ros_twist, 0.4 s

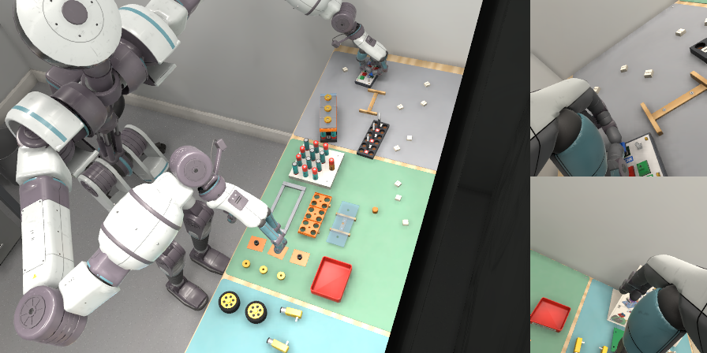R 628 -121 408, 0 0 -100, 100 0 0, 119, tips 21 -14 152, 30 130 154, 6 130 155. L 488 808 37, 0 0 -100, -99 -16 0, 0, tips 24 -47 133, 27 -68 136, 9 -55 84. Base. Camera 1128 -562 1558, -40 42 -82, 83 54 -14

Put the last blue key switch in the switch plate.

right_twist: {linear: {x: 0.000, y: 0.000, z: 0.000}, angular: {x: 0.00, y: 0.00, z: 0.00}}
right_gripper: {position: 0.119}
right_thumb: {thumb_x: 0.000, thumb_y: 0.000, thumb_z: 0.000}
right_index: {index_x: 0.000, index_y: 0.000, index_z: 0.000}
right_middle: {middle_x: 0.000, middle_y: 0.000, middle_z: 0.000}
left_twist: {linear: {x: 0.000, y: 0.000, z: -0.031}, angular: {x: 0.00, y: 0.00, z: 0.00}}
left_gripper: {position: 0.000}
left_thumb: {thumb_x: 0.000, thumb_y: 0.000, thumb_z: 0.000}
left_index: {index_x: 0.000, index_y: 0.000, index_z: 0.000}
left_middle: {middle_x: 0.000, middle_y: 0.000, middle_z: 0.000}
cmd_vel: {linear: {x: 0.000, y: 0.000}, angular: {z: 0.000}}
